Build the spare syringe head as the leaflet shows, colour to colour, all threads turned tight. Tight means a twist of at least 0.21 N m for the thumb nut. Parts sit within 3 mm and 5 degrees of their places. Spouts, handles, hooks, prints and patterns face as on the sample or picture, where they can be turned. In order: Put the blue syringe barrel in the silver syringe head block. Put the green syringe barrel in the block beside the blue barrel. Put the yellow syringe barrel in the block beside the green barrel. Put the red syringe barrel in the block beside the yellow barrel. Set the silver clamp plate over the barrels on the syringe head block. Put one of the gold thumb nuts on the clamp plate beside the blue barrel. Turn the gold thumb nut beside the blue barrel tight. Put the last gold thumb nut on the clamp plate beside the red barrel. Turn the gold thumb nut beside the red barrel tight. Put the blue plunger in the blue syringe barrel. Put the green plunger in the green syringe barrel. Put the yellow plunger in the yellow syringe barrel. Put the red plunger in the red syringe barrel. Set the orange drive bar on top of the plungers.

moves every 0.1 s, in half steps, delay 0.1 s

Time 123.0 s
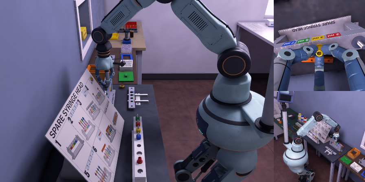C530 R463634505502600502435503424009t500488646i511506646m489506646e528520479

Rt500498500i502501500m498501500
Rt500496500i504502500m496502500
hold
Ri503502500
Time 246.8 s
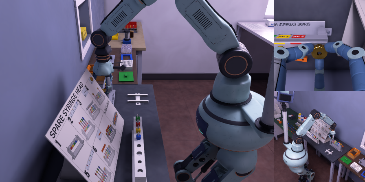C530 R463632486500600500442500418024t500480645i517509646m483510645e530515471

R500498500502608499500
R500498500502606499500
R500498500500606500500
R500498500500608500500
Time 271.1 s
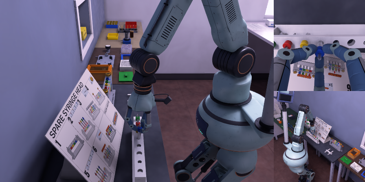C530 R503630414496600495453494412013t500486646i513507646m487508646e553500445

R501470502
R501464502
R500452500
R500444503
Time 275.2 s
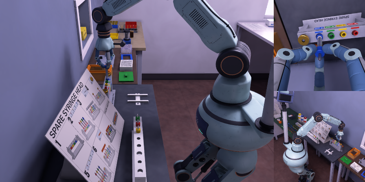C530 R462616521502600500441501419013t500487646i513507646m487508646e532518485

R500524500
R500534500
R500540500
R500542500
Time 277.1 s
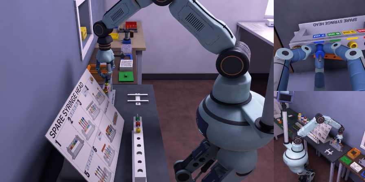C530 R462632522502600500441501419017t500485646i515508646m486509646e527523487

Rt500498500m499500500
Rt500497500
Rt500498501m499500501
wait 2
R500492500t500497500i502502501m498501500
R500480500
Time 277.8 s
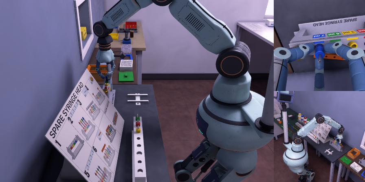C530 R462632521502600500441501419023t500481647i517509646m483510647e527523487

R500464500t500498500
R502456499500500503500
R509458485502500509500i501500500
R518464468507498518500
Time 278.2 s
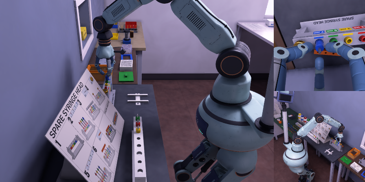C530 R462625521501600500441500419027t500478647i518511647m482511647e530520486

R530480445511498527500
R541496423512498531500
R547506409509496534500
R550510406507496531500
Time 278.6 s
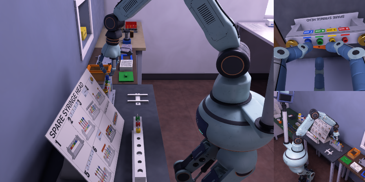C530 R468620510482598507442495418028t500478647i519511647m481511647e542506477

R552510405503496523500
R552510402498494514500
R549510404494492505500
R548510406492492496500
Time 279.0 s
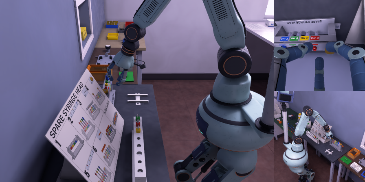C530 R478622489464593509447488416028t500478647i519511647m481511647e555498467

R546510404492494486500
R545510403493494478500
R545510403493494472500
R543510404493496469500
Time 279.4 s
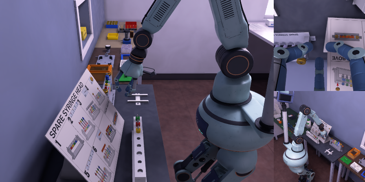C530 R489624468471596502450487414028t500478647i519511647m481511647e560495461

R543510409496496470500
R538516416498496471500
R527526435500496477500
R519538457502496483500
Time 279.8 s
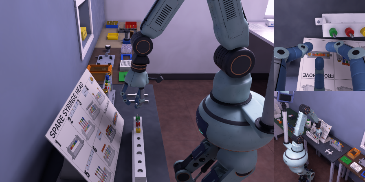C530 R498627447492600500451496413028t500478647i519511647m481511647e558496456

R509544480500498490500
R503542495
R500534500
R500522500
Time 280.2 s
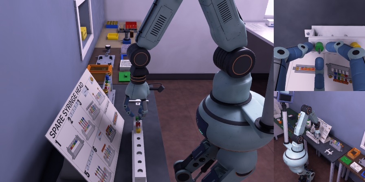C530 R501636441500600500452500412028t500478647i519511647m481511647e549501453

R500510500
hold
R498500501
hold
hold
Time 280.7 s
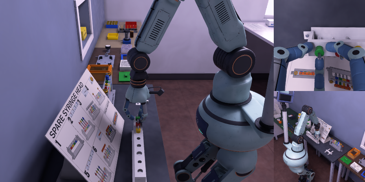C530 R501639442500600500452500412028t500478647i519511647m481511647e547502452

hold
R502500499t500505500i495497500m504497500
hold
Rt500505500i495497500m504497500
R501500502t500505500i495497500m505498500
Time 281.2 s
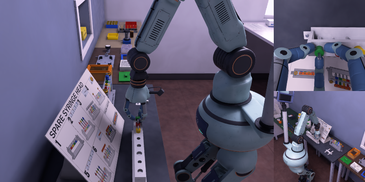C530 R501639441500600500452500412020t500482647i515509647m484509647e547502452

Rt500505500i495497500m505498500
R500500500t500503500i499499500m501500500
Rt500503498i495497497m505497497
Rt500506496i490494494m509494494
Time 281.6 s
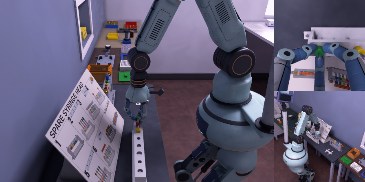C530 R502639442500600500452500412015t500485648i513508648m486508648e547502452

R500500500t500509495i487493492m512493493
R501492502500500503500m511494494
R502484503498500504500i489494494
R505476503495500504500
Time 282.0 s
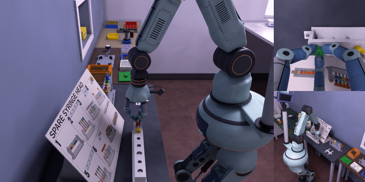C530 R502638442499600499452499412013t500485646i512507646m487507646e548502453

R505472503495500504500
R504470505495500504500
R504470505
R504472505498500501500
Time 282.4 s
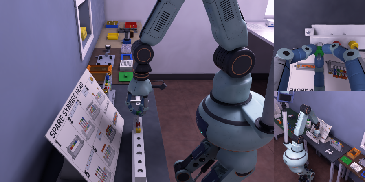C530 R502632442496600496452495412013t500485646i512507646m487507646e554498455

R504474505
R501470502
R500464500
R500452500
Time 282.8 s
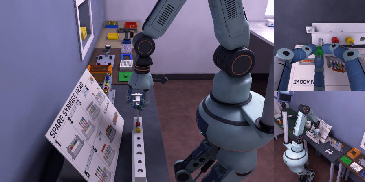C530 R503625443496600495452494412013t500485646i512507646m487507646e560496456

R500444503498500501500
R493450513499500506500
R484458531500502510500
R470474552501504514500
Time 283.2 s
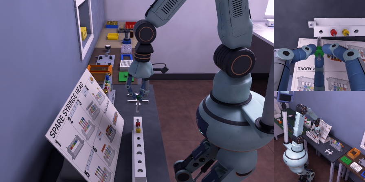C530 R502614445492600495452492412013t500485646i512507646m487507646e569492458

R459488571501506520500
R452498584503506523500
R449500590507506525500
R448500592510506525500
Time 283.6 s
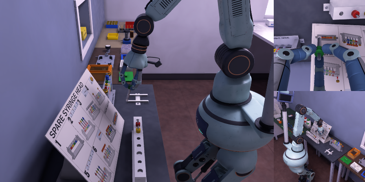C530 R492611462477597497451486414013t500485646i512507646m487507646e572492460

R449500590512506524500
R447500591511506517500
R444500593509506505500
R442500595507506492500
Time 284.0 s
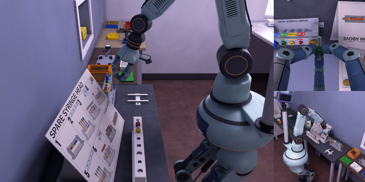C530 R481611482464593505449485415013t500485646i512507646m487507646e567493463

R443500592502506480500
R445498588498506476500
R448498585496506473500
R455500572493504472500
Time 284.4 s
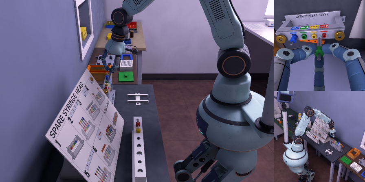C530 R469611502479598506444493418013t500485646i512507646m487507646e552500470

R465500556493504475500
R475498536494504479500
R485498522495502484500
hold
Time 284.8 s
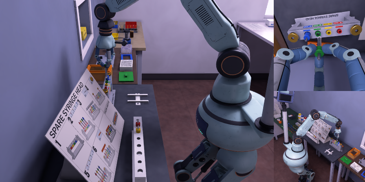C530 R463611513498600500441499419013t500485646i512507646m487507646e538510479

R498502501500500497500
hold
hold
R499508498
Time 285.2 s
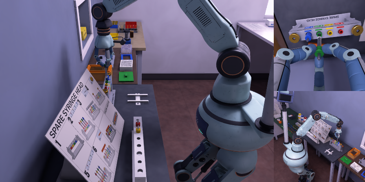C530 R462611513500600500441500419013t500485646i512507646m487507646e535513481

R499516498502500499500
R499518498
R500516500
R500516500
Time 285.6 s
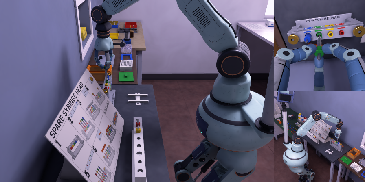C530 R462614513501600501441501419013t500485646i512507646m487507646e534514481

R500516500
R500510500
hold
hold
R500512500
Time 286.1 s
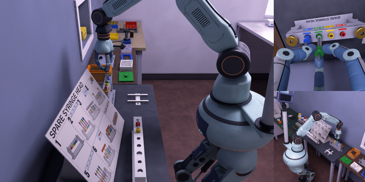C530 R462616513501600501441501419013t500486646i512507646m487507646e533515481

R500522500
R500534500
R500540500
R500544500
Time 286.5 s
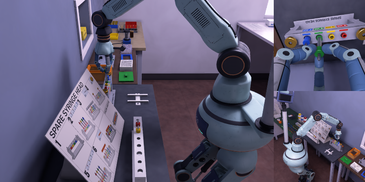C530 R462619513501600501441501419013t500486646i512507646m487507646e532516481

R500542500
R500540500
R500536500
R500528500m510493495
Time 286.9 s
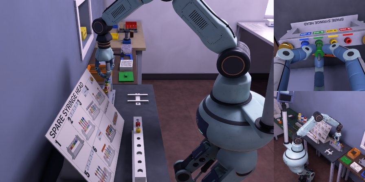C530 R462627513501600501441501419013t500486646i512507646m487507646e530519482

R500522500
R500516500
hold
hold
